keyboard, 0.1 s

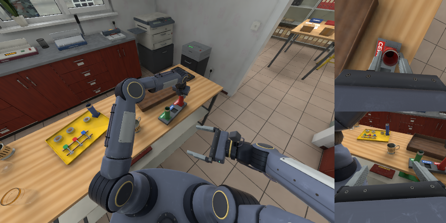R 118 444 207, -82 36 44, 42 -12 90, 110. L 107 567 613, 16 94 30, 87 1 -50, 38. Base. Camera 686, 0 78 63, 100 0 0

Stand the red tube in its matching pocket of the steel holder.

L> f5 x10
